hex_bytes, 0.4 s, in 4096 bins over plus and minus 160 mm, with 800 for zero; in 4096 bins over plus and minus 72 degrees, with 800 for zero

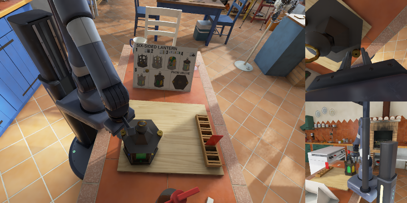R -77 556 305, 3 100 1, -62 3 -79, 31. Base. Camera 748, 6 75 66, 100 -8 0

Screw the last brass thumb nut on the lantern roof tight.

7FD7FF8047F57FF424B6C800800800
